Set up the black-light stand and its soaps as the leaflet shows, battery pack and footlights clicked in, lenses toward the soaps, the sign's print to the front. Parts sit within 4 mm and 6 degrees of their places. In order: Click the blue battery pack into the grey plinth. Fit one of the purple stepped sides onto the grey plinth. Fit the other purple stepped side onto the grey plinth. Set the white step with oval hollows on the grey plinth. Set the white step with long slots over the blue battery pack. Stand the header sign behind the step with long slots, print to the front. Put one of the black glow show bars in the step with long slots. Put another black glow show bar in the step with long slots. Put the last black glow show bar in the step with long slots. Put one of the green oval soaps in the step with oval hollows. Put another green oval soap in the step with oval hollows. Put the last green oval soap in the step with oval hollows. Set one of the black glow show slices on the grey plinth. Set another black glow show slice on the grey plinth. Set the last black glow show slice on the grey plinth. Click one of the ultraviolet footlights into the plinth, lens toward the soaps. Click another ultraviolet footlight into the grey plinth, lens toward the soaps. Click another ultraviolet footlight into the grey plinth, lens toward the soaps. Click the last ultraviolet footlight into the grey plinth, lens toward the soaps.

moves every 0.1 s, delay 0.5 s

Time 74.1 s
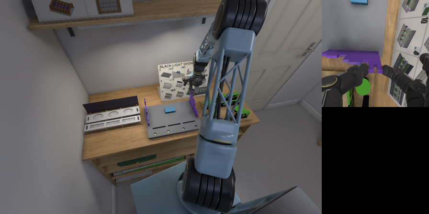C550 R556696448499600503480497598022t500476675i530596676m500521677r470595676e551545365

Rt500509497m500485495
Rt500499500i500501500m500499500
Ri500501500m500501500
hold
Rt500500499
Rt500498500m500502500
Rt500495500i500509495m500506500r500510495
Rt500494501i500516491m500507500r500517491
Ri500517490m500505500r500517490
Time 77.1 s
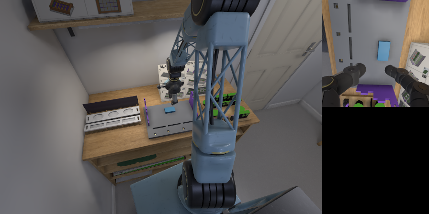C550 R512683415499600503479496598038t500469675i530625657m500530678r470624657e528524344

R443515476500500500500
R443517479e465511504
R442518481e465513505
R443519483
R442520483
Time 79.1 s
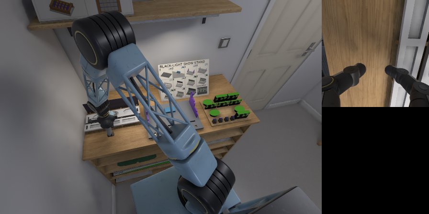C550 R413715377499600503479497598038t500469675i530625657m500530678r470624657e461546339

Rt500504501i500480514m500522502r500480514
Ri500482512m500522500r500482511
Ri500487507m500522499r500490505
Ri500490504m500520498r500492503
Ri500493502m500515499r500492503
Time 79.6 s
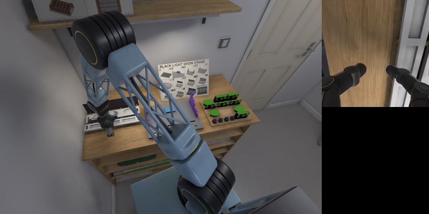C550 R413714377499600503479497598042t500470675i530622659m500536678r470620660e461546339

Ri500493502m500511499r500492503
Ri500492502r500492502
Ri500492502r500493502
Ri500492502r500493501
Ri500492501r500493501
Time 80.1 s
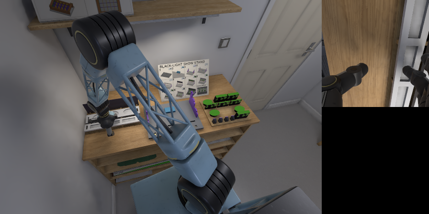C550 R413714377499600503479497598074t500473676i530596675m500570679r470598674e461546339

Ri500493501r500493501
Rt500501499i500495500r500494500
Rr500496500
hold
Rt500499500
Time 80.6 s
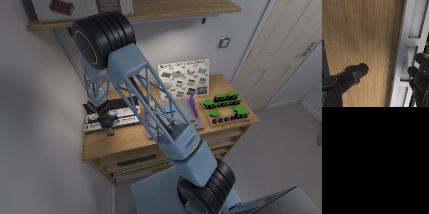C550 R413714377499600503479497598081t500474676i530585678m500578678r470586678e461546339

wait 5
R500506500
R500512500
R500513500
R500510499
R501505497
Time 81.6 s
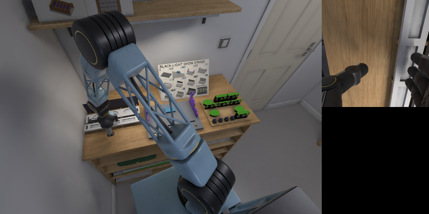C550 R413714377499600503479497598082t500473676i530579678m500578678r470578678e461546339

R501501496
R502500494
R502500492
R502500491
R502500491
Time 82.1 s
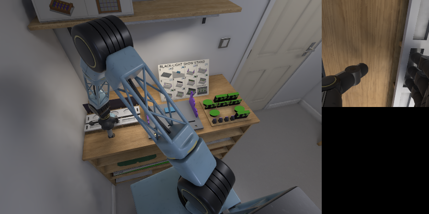C550 R413720377499600503479497598082t500473676i530579678m500578678r470578678e458550341

R502500492
R502499495m500499501
R501496498
R500493501
R500489503
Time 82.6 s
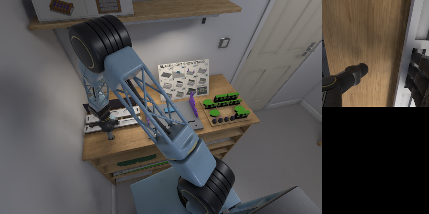C550 R414720373499600503479497598082t500473676i530579678m500579678r470579678e458549339

R499488505m500500499
R497491513500499500500
R495496523500498500500
R494500532m500501500
R493500537
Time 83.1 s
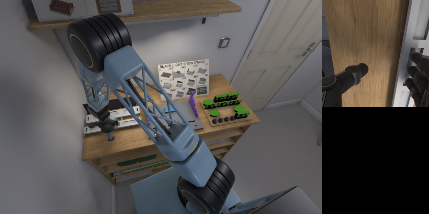C550 R414718372499600503479497598081t500473676i530579678m500578679r470579678e458547337

R492500539
R492499540e506515522
R493500539
R493500538
R493500531
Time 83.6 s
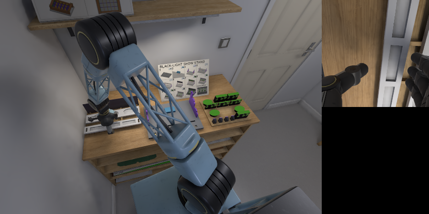C550 R412715383500600503477497597082t500473676i530579678m500578678r470579678e461548341

R495499523
R498499512
hold
hold
hold
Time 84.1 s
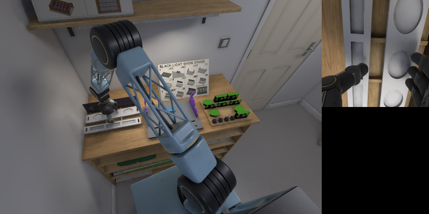C550 R408714404500600503477497597082t500473676i530579678m500579678r470579678e463556352

R500507502
R500514503
R500517503
R501515501
R500508500
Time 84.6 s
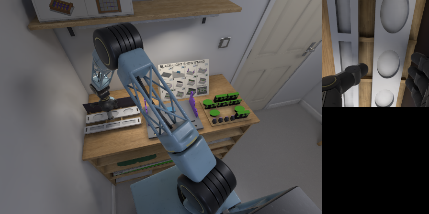C550 R407714409499600503477497597082t500473676i530579678m500579678r470579678e463558355

R500503500
hold
hold
Rt500510500i500491500m500491500r500491500
hold
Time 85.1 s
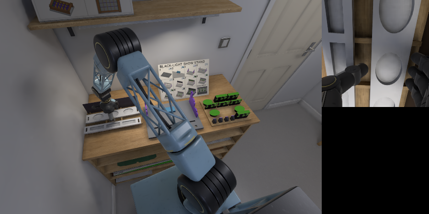C550 R407721410500600503477497597082t500473676i530579678m500579678r470579678e462563357

Ri500492500m500492500r500492500
Rt500508499i500494500m500493500r500493500
Rt500515496i500491501m500489500r500489500
Rt500521493i500488501m500487500r500487501
Rt500526490i500486501m500485501r500485501
Rt500529486i500483501m500483501r500483502
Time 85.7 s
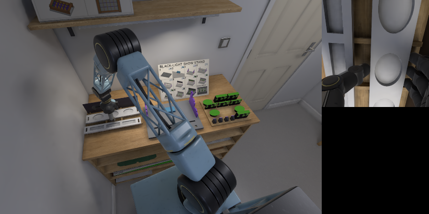C550 R407721410499600503477497597071t500479676i530572678m500572678r470572678e461563357

Rt500532484i500481502m500481502r500481502
hold
hold
hold
R501487495
R504473487
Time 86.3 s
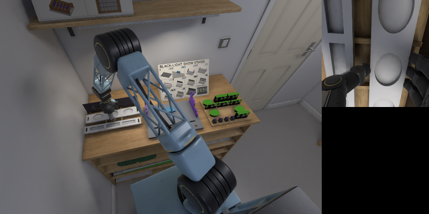C550 R407721410499600503477497597068t500480677i530571677m500571677r470571677e461563357

R508466473
R512468460
R514471455
R518472456
R528475462
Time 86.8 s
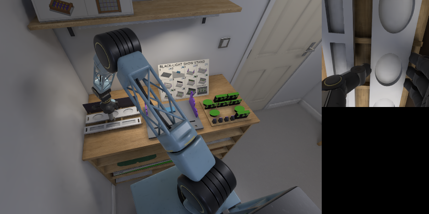C550 R408720409500600503477497597068t500481677i530572678m500572677r470572677e462562356

R539479471
R547486485
R553492497
R555496506
R554498511
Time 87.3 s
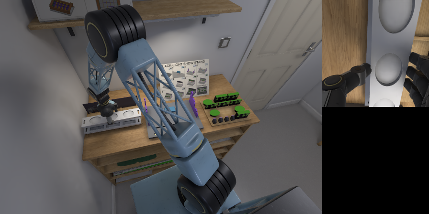C550 R414703389499600504477496597068t500481677i530572678m500572677r470572677e468542341

R554500513498501499500
R554500513497503499500
R554500513
R554499512
R554499512
